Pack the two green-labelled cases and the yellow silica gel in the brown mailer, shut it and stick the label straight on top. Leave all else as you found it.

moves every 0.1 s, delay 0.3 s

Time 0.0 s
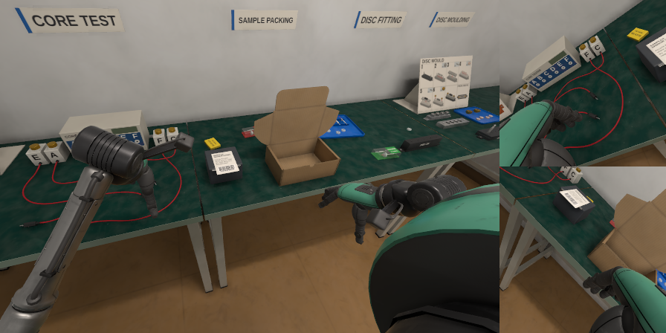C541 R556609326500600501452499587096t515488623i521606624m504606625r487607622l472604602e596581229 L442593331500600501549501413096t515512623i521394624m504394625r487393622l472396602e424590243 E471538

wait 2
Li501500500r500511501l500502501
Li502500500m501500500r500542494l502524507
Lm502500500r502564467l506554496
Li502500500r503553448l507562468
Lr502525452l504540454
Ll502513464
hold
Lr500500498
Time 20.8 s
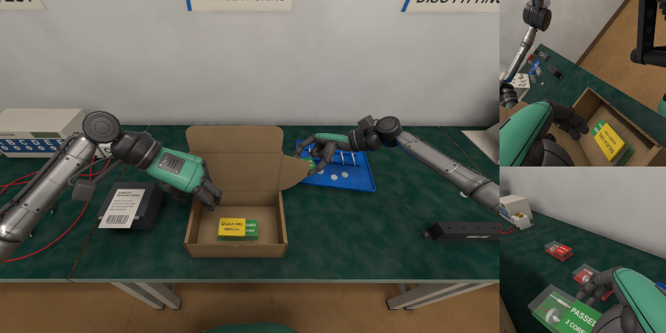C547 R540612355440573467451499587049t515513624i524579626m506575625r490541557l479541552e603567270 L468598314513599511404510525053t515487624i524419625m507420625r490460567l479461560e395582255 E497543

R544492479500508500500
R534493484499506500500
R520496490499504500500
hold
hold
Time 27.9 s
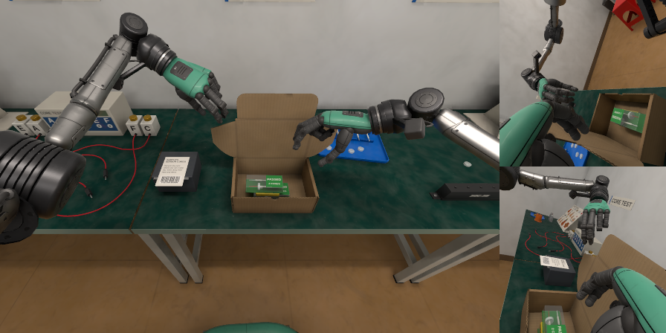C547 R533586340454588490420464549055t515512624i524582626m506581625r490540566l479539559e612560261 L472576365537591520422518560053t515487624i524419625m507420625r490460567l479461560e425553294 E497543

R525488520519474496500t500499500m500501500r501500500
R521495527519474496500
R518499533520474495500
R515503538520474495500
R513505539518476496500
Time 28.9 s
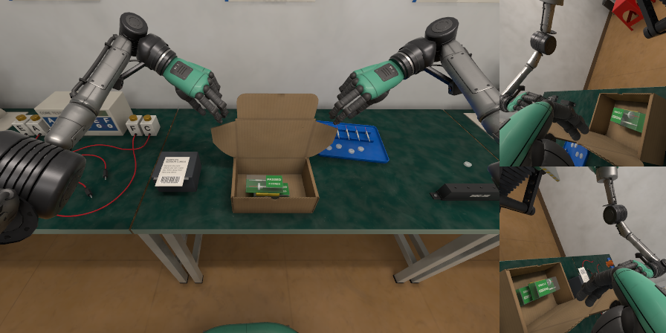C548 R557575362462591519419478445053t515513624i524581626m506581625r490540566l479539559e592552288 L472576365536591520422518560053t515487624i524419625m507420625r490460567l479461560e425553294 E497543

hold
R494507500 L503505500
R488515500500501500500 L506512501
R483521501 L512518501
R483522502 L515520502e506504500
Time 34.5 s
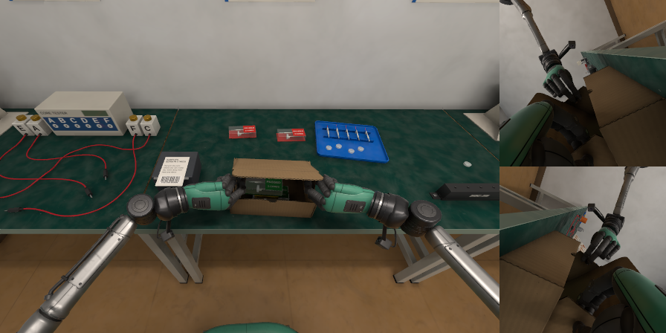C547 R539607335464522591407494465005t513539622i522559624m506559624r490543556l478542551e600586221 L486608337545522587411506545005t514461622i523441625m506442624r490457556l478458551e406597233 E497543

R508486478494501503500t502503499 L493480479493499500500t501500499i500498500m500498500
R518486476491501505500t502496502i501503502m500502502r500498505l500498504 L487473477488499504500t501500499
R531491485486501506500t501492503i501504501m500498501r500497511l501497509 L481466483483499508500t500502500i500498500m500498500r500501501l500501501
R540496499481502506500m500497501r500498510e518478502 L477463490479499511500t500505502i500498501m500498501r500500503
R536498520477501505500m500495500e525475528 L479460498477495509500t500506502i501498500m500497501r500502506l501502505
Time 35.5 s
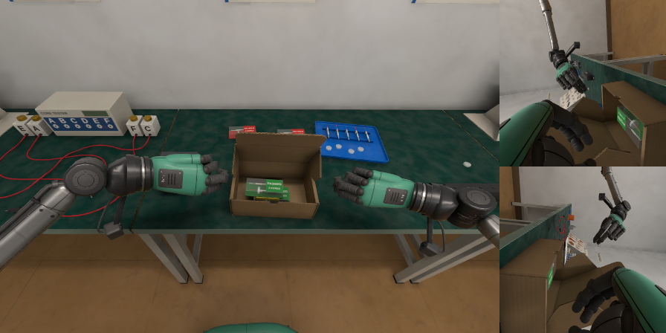C547 R555603333462550577408471473012t515532624i523562625m506555625r490540566l479539560e613572224 L475587326534558574407511535016t515468624i523437625m506436625r490459561l479460555e386580239 E497543

R489502549478499500500t500505500i500496500m500499500r499500500e465517567 L509473512491483485500
R483504551478498500500t500504500i500496500r500500501 L510472514491482484500
R477506551479498499500t500505500i500495500 L510472514490481483500
R470508543481499499500t500505500i500495500r501500500 L512474512490481483500
R464511532484500499500t500504500i500495500 L514476510490481482500
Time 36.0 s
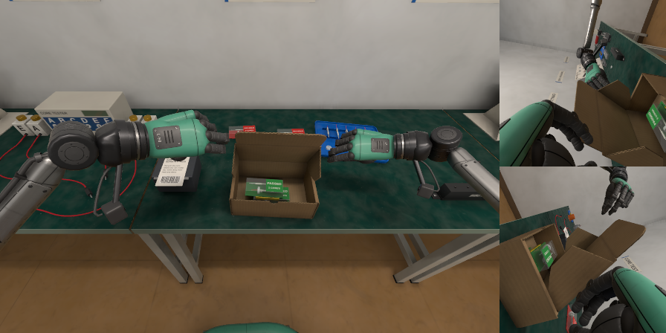C547 R556603355460576551409462485007t515534624i524561625m507552625r490540566l479539560e606575256 L477572331529568567407535504019t515470624i524436625m507436625r490460566l479461559e390582246 E497543

R460513518490500500500t500504500i500495500 L519482506491480483500
R458514506494500500500t500503499i499498499m500498499 L524488503492480483500
R458515498t501511496i499495498m500495497r500500498l500501498 L530496498494480483500
R459514496498501500500t502518493i498492497m499491496r500500497l500500497 L534503494494479482500
R465512495t501510497i499496499m499495498l501500497 L537508491495479482500e562524477
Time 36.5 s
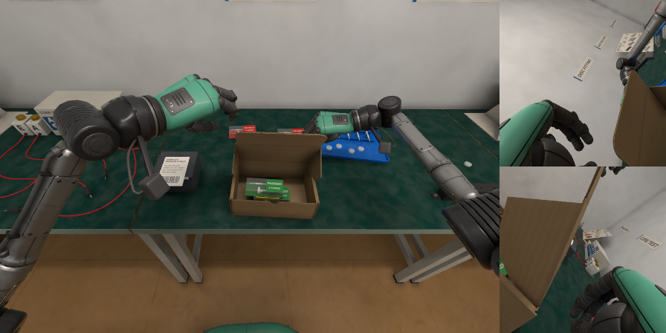C548 R540609373458588523409458495000t515541624i524553625m506551625r491540566l479539560e584570284 L484560337528571564426559467020t515471624i524436625m506436625r490460566l479461559e405591253 E497543

R474509496499500500500t500502500i500499500m500499500r500500497l501500497 L539510490496479482500e553516477
R486505498r499500497 L539511490496479483500e546509479
Rt500503499l500500498 L538510490496480484500e542504484
Rr500501498l500501499 L531508492497483487500e531501491
Rr500501499l500501499 L523506494498488490500e519500498
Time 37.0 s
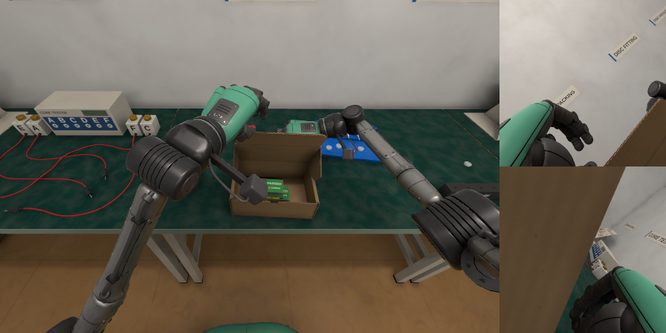C547 R522616372459589520409459497000t516543624i524552625m506549625r491540563l479539557e576575285 L501561335527570566464571440020t515471624i524436625m506436625r490460566l479461559e434603246 E497543

R500500500 L511503497499493494500e509499501
R499500500 Le503500501
hold
L500500500
R501500499 L501500501
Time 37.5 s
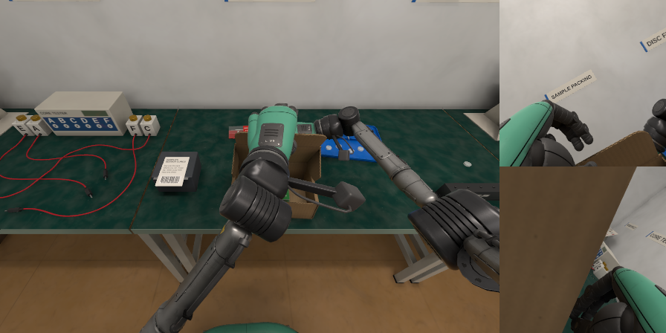C547 R520616372459589519409459497000t516542624i524552625m507550625r490541560l479540554e575575286 L515565331525568569495572431020t515471624i524436625m506436625r490460566l479461559e448604242 E497543

R501501494l500500501 L501502505501501500500e492498508
R501502489500501500500 L501505510503501500500e483497515
R500502490 L501509511505501500500e476496516
R500502494 L501512508507500500500t500498500i500503500m500502500e475497512
R499500497 L500512506507500500500t500496500i500505500m500505500e479498507
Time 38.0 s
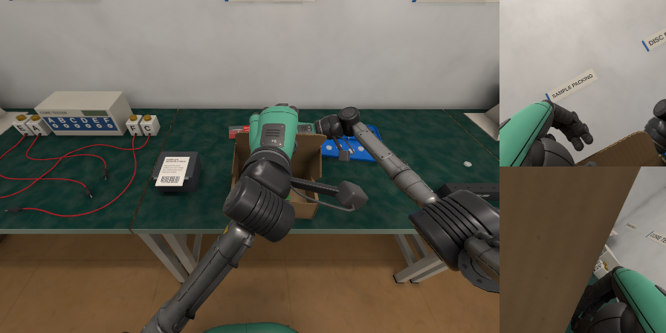C547 R520617371459589519409459497000t516542624i524552625m507550625r490541560l479540554e576575285 L515565331525568569496572431020t515471624i524436625m506436625r490460566l479461559e447604243 E497543

R500501497 L499511505507500500500t500496500i500505500e483498504
R500500497 L500507502510500499500t500496500i500506500m500505500e483498502
R500501497 L500504500514500499500t500496500i500506500m500505500e484499498
R500501497 L500503498516500499500t500496500i500506500m500505500e487500494
R500500497 L499504497517500499500t500496500i500501499m500505500
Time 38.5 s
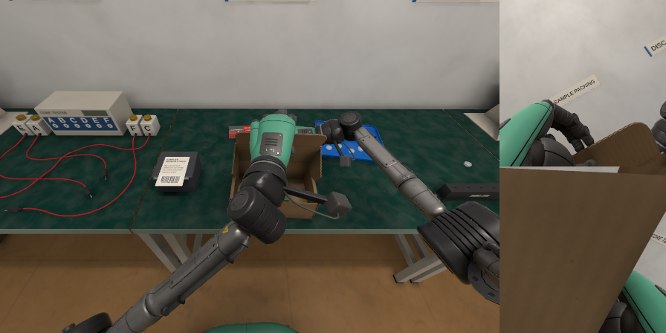C547 R520617368459589520409459498000t516542624i524552625m507550625r490541560l478540555e579578281 L516570336525561575496578438014t515468624i524439626m506439625r490460566l479461559e436602248 E497543

R500500497 L499512489519500499500t500496500i499500499m500505500
L499520482519500499500t500495498i499505498m500502499e488503482
L500523482515500499500t501487495i497513496m499507496r500500498l500500498
L500521487511500499500t502479490i496518493m498512492r500500497
L500519492t503477490i496518493m499513492l501500497
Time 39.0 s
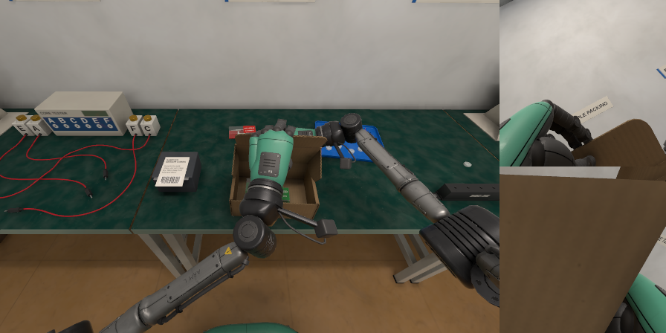C547 R520618366459589520409459498000t516542624i524552625m507550625r490541560l478540555e580578280 L515573335526536590498593463003t515463624i524443626m507446626r490460566l479461559e429602245 E497543

L500519496t503479491r500500497
L500520500r500500497l501499498
L500522502t502481491i495517493l501500498
L501526504499500501500t502480490i495516493m496512494r500500497l500500498
L501528505
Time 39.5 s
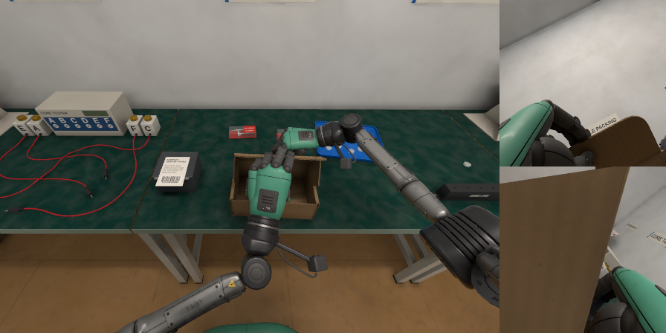C547 R521618367459589520409459498000t516542624i524552625m507550625r490541560l478540555e580578281 L515580328527520594499598480000t515458622i524445626m508446625r490460563l479461557e425603242 E497543

L500527505r500499497l500500498
L500524504t503477490i496513495m497512495l500499498
L500522505t504475488i497511496r500499498l500499498
L500522507498499501500t503481492i498508497m498510497
L500522508497495502500t502494498i500504499m500505499r500500501l500501500
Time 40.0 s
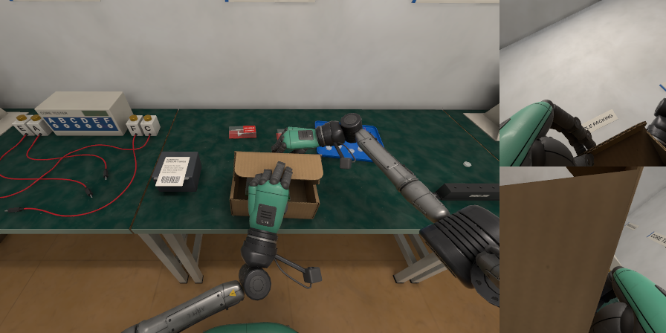C547 R520618367459589520409459498000t516542624i524551625m507550625r490541560l478540555e580578281 L515590327528519594499598480000t515460623i524447625m508445624r490460559l479460554e424602241 E497543

L501521506495492502500t501501500i500500499m500502500l500501501
L501519506494494502500t501499499i500500499m500502499
L500515506494497501500t501497499i499500499m500503499
L500513506491499501500t501496498i499499499m500503498
R500499499 L500511506488500501500t501498498i500495499m499501499r500501501l501500502
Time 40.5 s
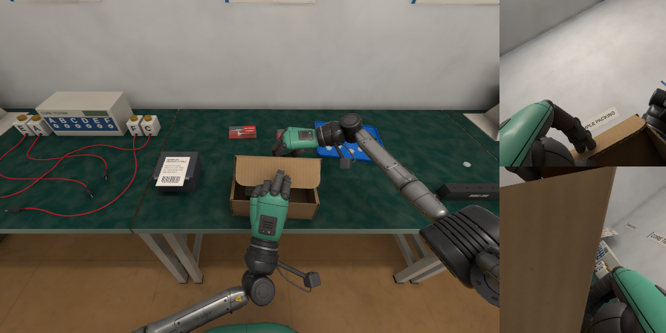C547 R521618367459589520409459498000t516542624i523551625m507550625r490541560l478540555e580578281 L516597327524516596499599483008t514466624i525445626m508440625r490459558l478460552e428603241 E497543

R500491501499499500500 L500509506484500501500t501497498i500494499r500500502l500500503
R501480501498499500500e506491504 L500506506482499501500t501498500i499497501m497504500r500501507l501501506
R500470490 L500502505481499501500t501497500i499502500m498501500
R500466477 L499499505482500501500t501489498i498507499m498504499r500500502l501500501
R499465467 L500497505484500501500t502481493i498511496m499507497r500500497l500500498
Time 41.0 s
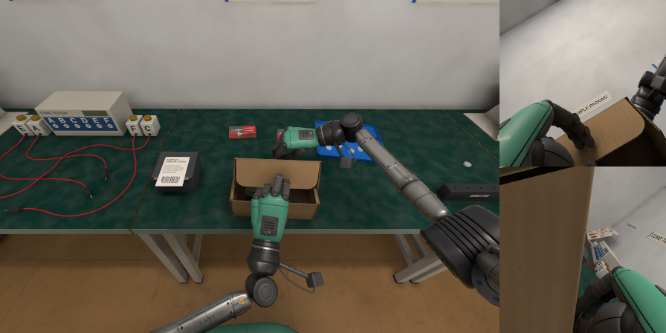C547 R521617367459589519409459498000t516542624i524552625m507550625r490541560l478540555e580578281 L516603327520531593498595469016t515469623i525440625m508435625r491460560l479460555e429604238 E497543

R498464466 L500495505487500500500t502481493i498510497m500508497r500500497l501500497
R498468467 L500495505491500500500t502485494i499509497m500507498r500500497l501500497
R498473472 L500495504495500500500t502487494i499508497m500505498r500500497
R499485482 L500497503t502490496i499507498m500503500l500500498
R499495492 Lt500511504i501495502m500495504r499500505l499500505
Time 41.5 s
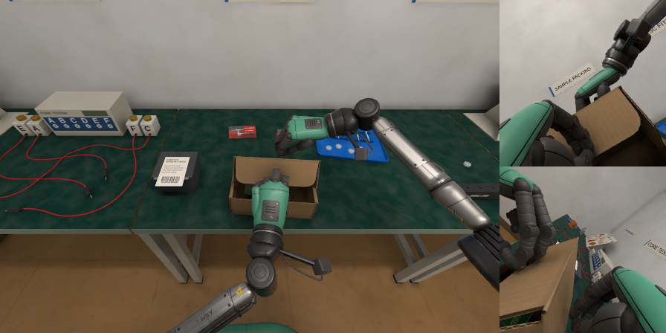C547 R520600355459589519409459498000t516542624i524552625m507550625r490541560l478540555e592576274 L515604329519556581496582443000t516455620i522446623m506444622r491460562l479461557e433605232 E497543

Lt499508504i501498502m500498504
Lt499505503i501499502m500499503
Lt500500502m501501502
Lt500498501i500502501m501502502
Lt501497500i500502500m500503501
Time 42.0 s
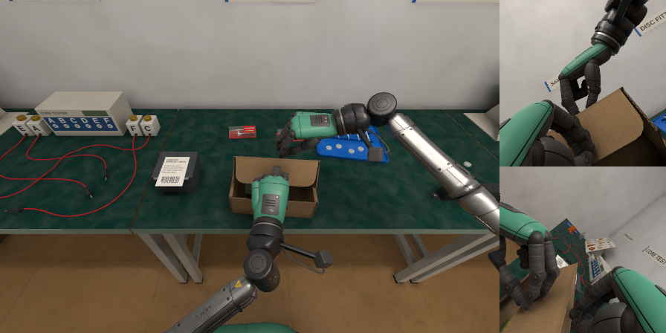C547 R520592347459589519409459498000t516542624i524551625m507550625r490541560l478540555e597575269 L516603330519560578496580440000t515460623i523446624m506445623r490460564l479461558e434605232 E497543

R500502498500501500500 L500507501502501500500i500501500m500500501
R500504495500502500500 L500517501505502500500t502486495i498506497m499505497r500500498l501500498
R500506493500502500500 L499521501507502500500t503476490i497511496m499509495r500500497l501500497
R499508492 L499516502507501499500t503479491
R499509492 L500511501507500499500t502489496i499506498m500503498r500500497l501499497
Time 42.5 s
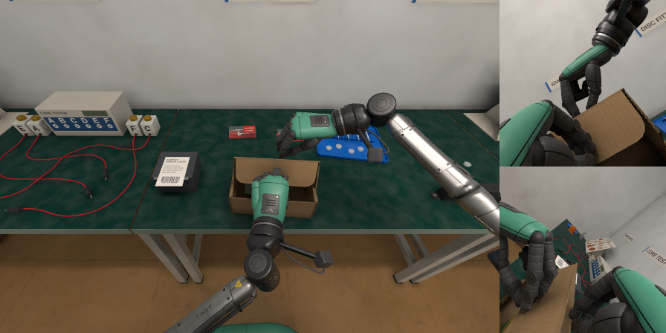C547 R519593347459589518409459498000t516542624i524552625m507550625r490541560l478540555e597575269 L516603330519559578496580440000t515460624i524449625m506449625r490460566l478461560e433605232 E497543

R499509492e505500493 L500507499507500500500t500499499i500501499m500499500r500500497
R500511492e505500493 L500503496507500500500i501500500m500498501l501499498
R499512492 L499501494508500499500t500498499r500499497l500500498
R499513492499500500500 L499500493508500499500r500499498l500499498
R499514492 L499500492507500499500r500499499l500500499
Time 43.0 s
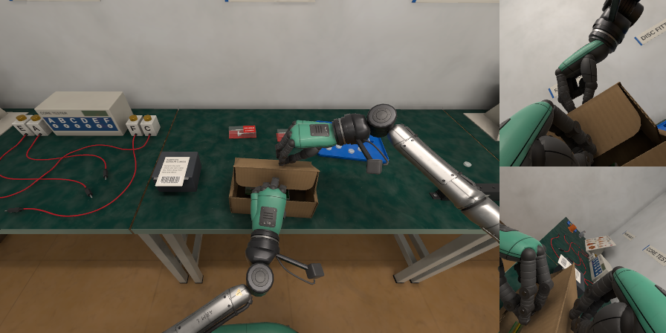C547 R519596344459589519409458500000t516542624i524551625m507550625r490541560l478540555e600576265 L515610330521551584496586449000t515457624i523451625m506451624r490460562l479460556e431605233 E497543

R500511494 L500500494505501499500r500499501
R500506497500500500500 Ll500500501
Rt500505498
Rt501515494i498494497m499493496 L500498501501500500500
Rt502524488i497489495m498488493r500501499l500500499
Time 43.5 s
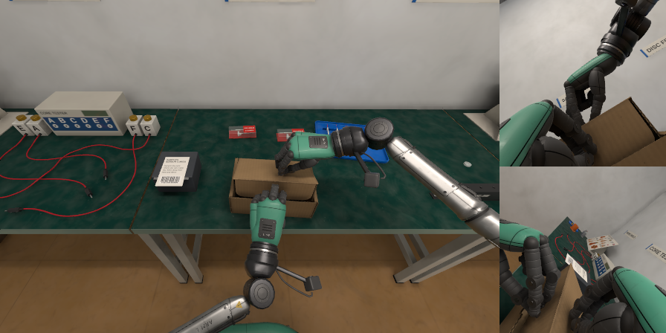C547 R519602340459589519409458500000t516542624i524552625m507550625r490541560l478540555e601577262 L515611326522540589497591460000t515458624i524451625m505450624r490459559l479460554e429604234 E497543

Rt503526487i497487494m498487492r500501498l500501498
Rm498488493r500501497 L500499502
R500503498l500501498 L500499499500500500500
R500507495500499500500i495489495r500501498l500501498 L499498494499499500500
R500511493500498500500r500501498 L499496488498499500500i499500500
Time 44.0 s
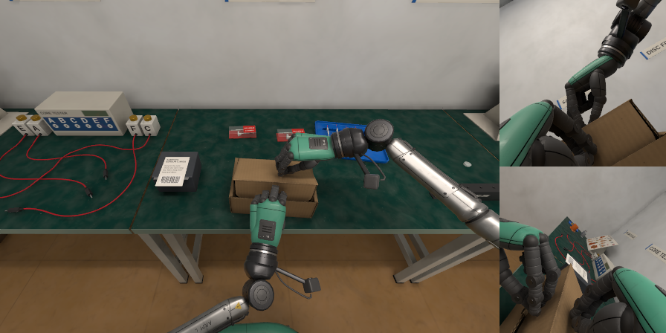C547 R519602340459589519409458500000t517545623i524552625m508549624r490542560l478541554e601577261 L515610326522539589496592461000t515458624i524451625m505450624r490458560l478459555e428604234 E497543

R500514493t502520490i495489495 L499493485496500500500
R497516492t501513493i497491496m500496497r499501498l500501498 L500491485494500500500
R492516489t500505497i499495498m500500501r499501498 L499488488492499501500m500501500
R490515489t499496500i500500501m500504502r500501498 L499487492492499501500
R494513493t498496500r500500501l501499501 L500489496494500500500
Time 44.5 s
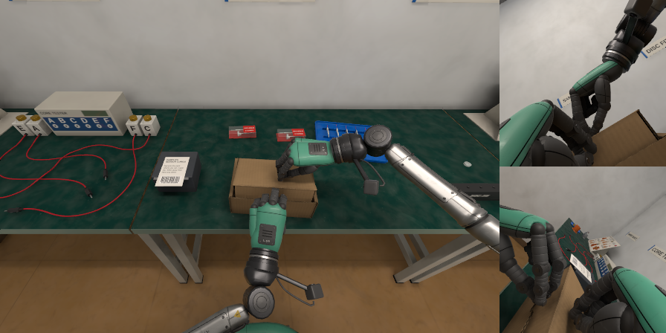C547 R519605338458589519409458499000t516549622i524552625m505545622r490543556l478542552e601578260 L515609322521542588497591458000t515458624i524450625m506449625r490458560l478459555e427605231 E497543

R498513497t498497500m500504502r500499503l501498502 L500493498496500500500
R499512499t499501500i499498499m500502501r500498504l501498504 L500496500t500497499
R500509500t500510496i498493496m500497498r500499503
R500505500t501519491i497488494m500493496l501500501
Rt502520490i496487494m499492495r500501499l500500499
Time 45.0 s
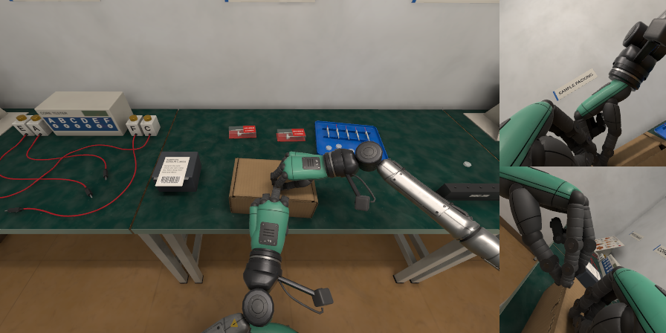C547 R516613334458589519409458499000t516546621i525553626m505546623r490543556l478542551e600580257 L515604318520552583496585448000t515458624i523450625m505449625r490458560l478459555e428605225 E497543

Rr500501498l500501498
Rr500501498 Lt500496499
R503497502499503498500t500517492i496487494m498494496r500500499l500500499 L493500501t500498500i500501500m501500500
R509489507496507495500t499505498i498495497m499501499r500498502l500500501 L479501505498498501500t501504500i500494500m501494500r500500502l500500502
R517482512493513492500t497490502i500504499m499512502r500499503l501498505 L462502508497497501500t501513501i501487501m501487501
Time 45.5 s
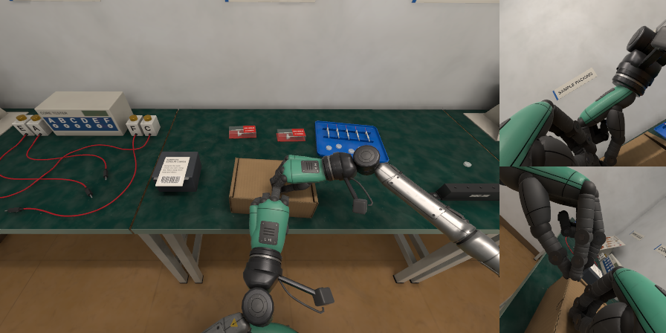C547 R516615334458589519409458499000t518549621i525553625m507545622r490542558l478541553e600581257 L515604318520552583496585447000t514458624i523450625m505449625r490458560l478459555e429605225 E497543

R526481517490520489500t497483503i500507500m500516503r500499506l501498507 L448502511497496502500t500515500i502485500m500486500
R531484518488524487500i500506500r500499504 L439502513496496502500i500487500m500489501r500500502l500500502
R534486519487525486500m500510503r500500502l500499504 L436502513496495502500t500506500m500494500r500500502
R536487517487525486500r500500502 L436502513496495502500
R538488514487525486500r500500502 L436502514496495503500r500500502
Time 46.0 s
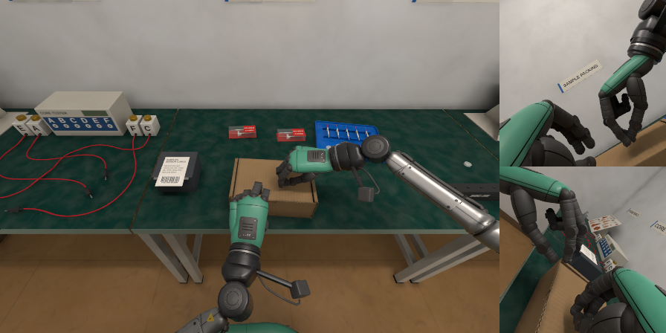C547 R523610338471594516407468518000t517545621i524558625m506552623r490541560l479540556e604575258 L501605321517555582497583444014t515467624i524439626m507438625r490459562l478460556e419603222 E497543

R540489511487525486500 L437502514496495503500l501501501e460475498
R541490510487524486500r500500502 L437502513496495502500r500501501e461472499
R537492509489521488500 L438502513496495502500r500501501e464470499
R528494507492516490500r500499501 L440502513496495502500l500501501e468469499
R518497505495510494500 L447501511497496502500
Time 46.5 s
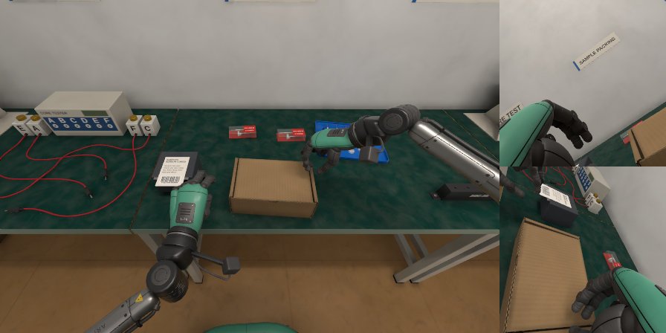C547 R543604345498600500421498561014t515532624i524562625m506562626r490541564l478539560e609565262 L468606328508562578498579438026t515474624i524432626m507433625r490459565l478460558e399592220 E497543

R508499502 L460501508498497502500
R502500500499501499500 L475500505498497501500
L489500502
hold
hold
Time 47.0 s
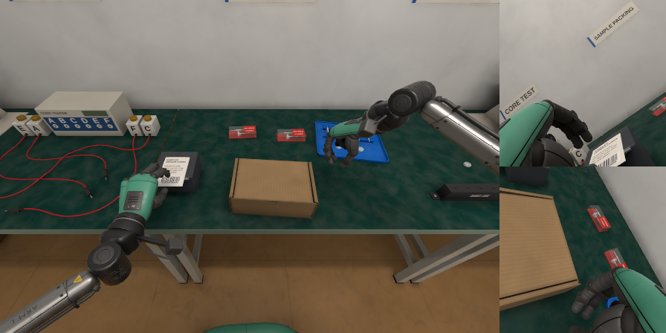C547 R556601348510599486439517578015t515532624i524562625m506562626r490540566l478539560e609562265 L440607334501566575499575434026t515474624i524432626m507432625r490460566l478461560e383578219 E497543

hold
L505510500503501500500
L509521500505501500500
L510524503505501501500
L508518508504501501500
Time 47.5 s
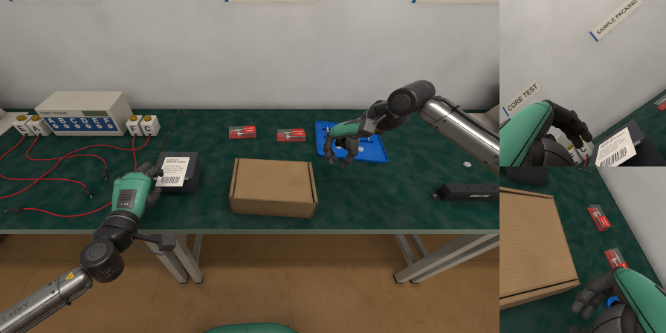C547 R556601348511598486439518578015t515532624i524562625m506562626r490540566l478539560e609562265 L438607335500567574500574433026t515474624i524432626m507432625r490460566l478461560e382577219 E497543

L505509513
L502503514501500499500
L500500510
hold
L500499500
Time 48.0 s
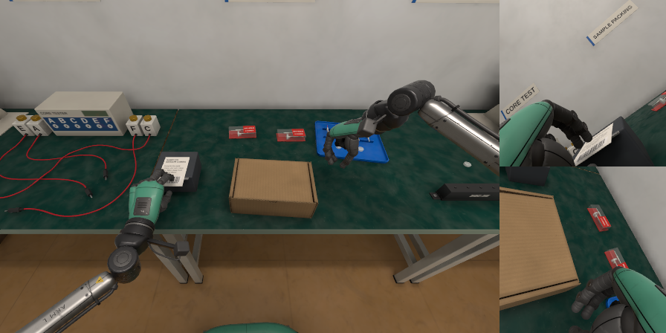C547 R556601348511598486439518578015t515532624i524562625m506562626r490540566l478539560e609562265 L441616338501562579499579438026t515473624i524432626m507432625r490460566l478461560e390585219 E497543

Lt500497500i500504500m500503500
Lt500495500i500506500m500505500
L500499500i500506500m500505500
Lt500496500i500506500m500505500
Lt500496500i500506500m500505500
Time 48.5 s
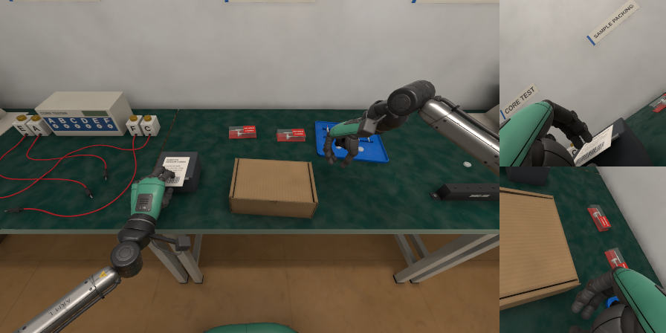C547 R556601348511598486439518578015t515532624i524562625m506562626r490540566l478539560e609562265 L441616340501562579500579438025t515473624i524433626m507433625r490460566l478461560e391587221 E497543

Lt500496500i500506500m500505500
Lt500496500i500507500m500505500
Lt500496500i500507500m500505500
Lt500496500m500505500
Lt500495500m500506500
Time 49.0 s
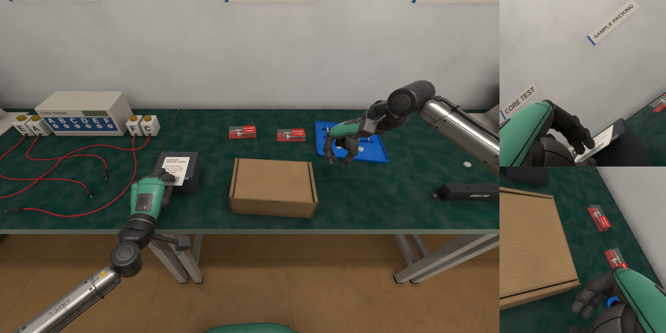C547 R556601348511598486439518578015t515532624i524562625m506562626r490540566l478539560e609562265 L441616340501562579500579438008t515466624i524443626m507442625r490460566l478461560e391586220 E497543

Lt500494500
Lt500496498i499506498m500501499
Lt500491497i498507498m499503498r500500498l501499498
Lt501487495i498509497m499505496r500500497
Ll501499497
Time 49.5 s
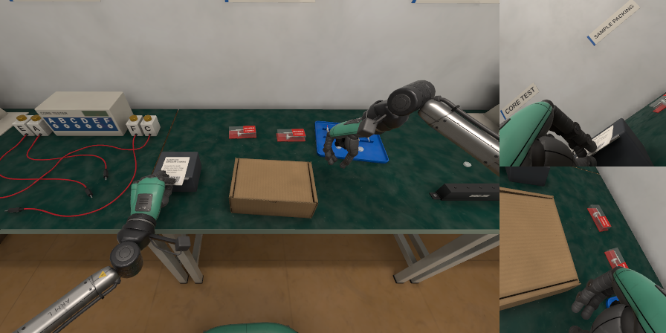C547 R556601348511598486439517578015t515532624i524562625m506562626r490540566l478539560e609562265 L441615340501561579500579439002t515464625i524448626m507447626r490460566l478461560e391586221 E497543

L499499500r500500497l501500497
L500499500m500503498r500500497
L500498500l500500498
L500498500m500503499r500500497l500500498
L500498500l500500498
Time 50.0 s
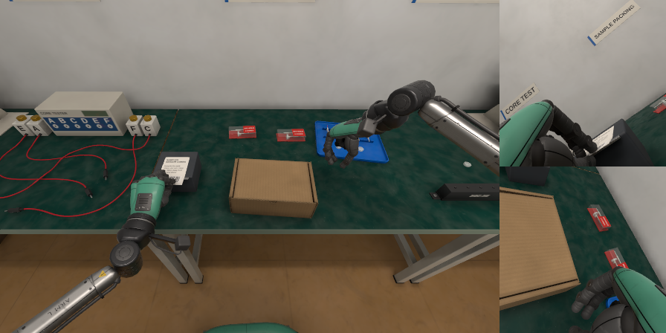C547 R556601348511598486439518578015t515532624i524562625m506562626r490540566l478539560e609562265 L441615340501561579500579439000t515463625i525450626m506449624r490460562l479460556e391586221 E497543

hold
Lr500499497l500499498
hold
hold
L500490502502500500500e496497504
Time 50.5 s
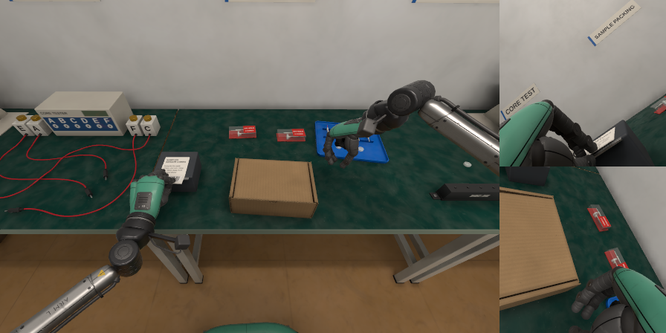C547 R556601348511598486439518578015t515532624i524562625m506562626r490540566l478539560e609562265 L441614340501561579500579439000t515462624i525450626m506449624r490460559l479460553e391586221 E497543

L500479505503500500500m500502499r499499499l500499499
L500471507504500500500
L500468508505500501500
L500464506505501501500
L502462504504501500500
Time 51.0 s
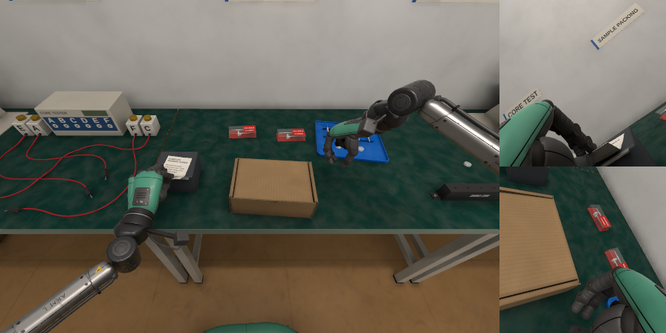C547 R556601347511598486439518578015t515532624i524562625m506562626r490540566l478539560e609562265 L441611341501560580500580440000t515461624i524451625m507448625r490459557l478459552e390585222 E497543

L515466501e498498510
L532475499501501500500i498505498m499504498r500499500
L547486500500502500500
L555496502
L558500503499502500500e538528522
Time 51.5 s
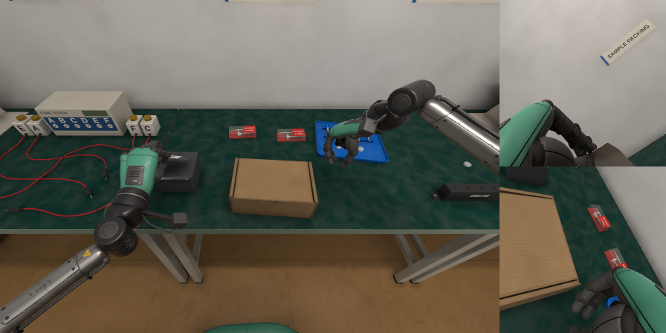C547 R556601348511598486439518578015t515532624i524562625m506562626r490540566l478539560e609562265 L445592344501554584499584446000t515461624i524451625m507448625r490458556l478458551e388583225 E497543

L559501502499502500500e539523522
L558501502499502500500e541520521
L558501502499502500500e544517519
L557501502499502500500e544515519
L558500502499502500500e545511518
